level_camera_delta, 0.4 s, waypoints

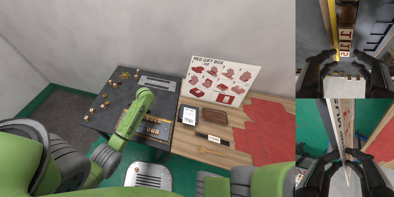R 656 424 -214, 34 93 -15, 0 16 99, 0, tips 18 -7 146, 18 7 146, -18 7 146, -18 -6 146. L -113 669 348, -40 91 12, -27 1 -96, 41, tips 18 28 147, 18 -28 147, -18 -26 146, -18 26 146. Base. Head 8 55. Camera 1541, 0 82 57, 100 0 0

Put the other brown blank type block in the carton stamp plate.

R499498500499500500501t500525484i500465476m501466478r501537472 L492476519498510498501t500499500i500500500m500498500r500501500 B500500500
